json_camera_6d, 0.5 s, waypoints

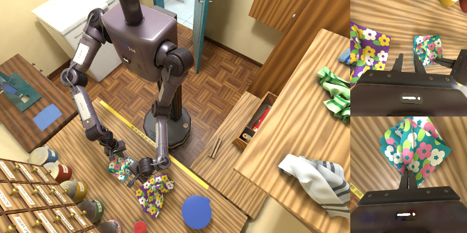R -335 242 1021, 12 61 79, -93 34 -12, 2. L -222 326 902, -44 47 76, -69 -72 5, 29. Base. Camera 1879, -4 -41 -91
{"right": {"position": [-0.335, 0.242, 1.021], "rotation": [0.339, 0.718, -0.608, -0.933, 0.342, -0.117], "gripper": 0.002}, "left": {"position": [-0.222, 0.326, 0.902], "rotation": [-0.573, 0.503, -0.648, -0.689, -0.724, 0.047], "gripper": 0.029}, "base": [0.000, 0.000, 0.000]}

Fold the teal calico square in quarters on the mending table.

{"right": {"position": [-0.337, 0.243, 1.021], "rotation": [0.339, 0.718, -0.608, -0.933, 0.341, -0.117], "gripper": 0.000}, "left": {"position": [-0.222, 0.326, 0.902], "rotation": [-0.573, 0.503, -0.648, -0.689, -0.724, 0.047], "gripper": 0.029}, "base": [0.000, 0.000, 0.000]}
